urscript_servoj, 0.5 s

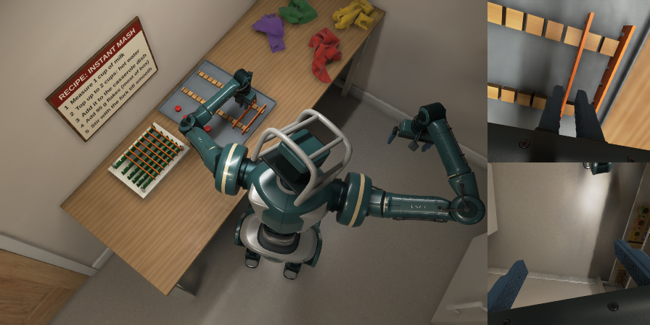R joints 7 115 17 117 124 -98 32, 313 -365 1161, 0 0 -100, 0 100 0, 110. L joints 50 47 -48 92 -115 102 14, 485 301 886, -2 0 -100, -32 -95 1, 17. Torso joints 402. Base. Camera -414 -3 2379, 38 14 -91, 27 -96 -3
servoj([0.1136, 2.0131, 0.2991, 2.0441, 2.1568, -1.7094, 0.5576]) # right
rq_move(0) # right
servoj([0.8809, 0.8226, -0.8356, 1.6058, -2.0106, 1.7731, 0.2483]) # left
rq_move(216) # left
set_torso([0.402])
set_base([0.000, 0.000, 0.0000])

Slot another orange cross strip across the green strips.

servoj([0.8869, 0.7738, -0.8689, 1.5450, -2.0502, 1.7326, 0.2051]) # left
set_base([0.000, 0.000, 0.0001])
